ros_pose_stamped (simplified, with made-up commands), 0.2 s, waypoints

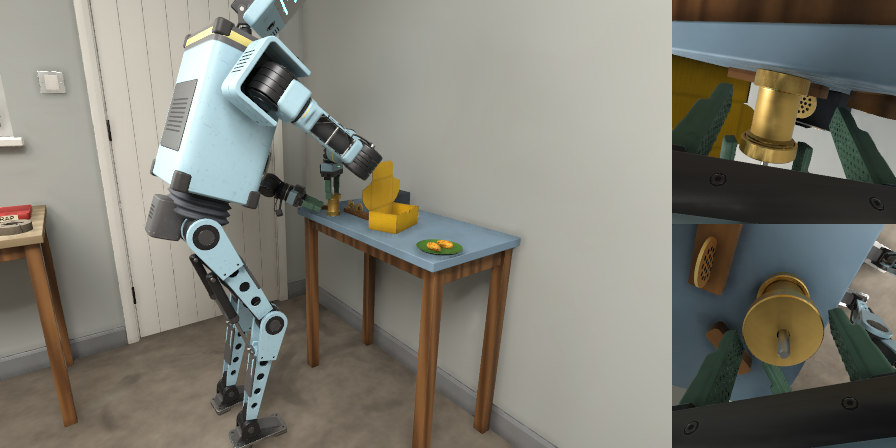R 396 -2 830, 0 -1 -100, -81 -58 0, 70. L 355 30 781, 73 -57 -38, 61 79 0, 79. Base. Camera -424 -1254 1140, 53 80 -28, 83 -55 0
right_pose: {position: {x: 0.3957, y: -0.0018, z: 0.8301}, orientation: {x: 0.889, y: -0.458, z: 0.002, w: 0.004}}
right_gripper: {position: 0.0696}
left_pose: {position: {x: 0.3553, y: 0.0301, z: 0.7811}, orientation: {x: 0.267, y: 0.787, z: -0.181, w: 0.526}}
left_gripper: {position: 0.0790}
base: {forward: 0.0000, left: 0.0000, turn_left: 0.000}

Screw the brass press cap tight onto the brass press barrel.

right_pose: {position: {x: 0.3960, y: -0.0019, z: 0.8311}, orientation: {x: 0.969, y: -0.248, z: -0.002, w: 0.005}}
left_pose: {position: {x: 0.3734, y: 0.0157, z: 0.7749}, orientation: {x: 0.267, y: 0.788, z: -0.181, w: 0.525}}
base: {forward: -0.0001, left: 0.0000, turn_left: 0.000}
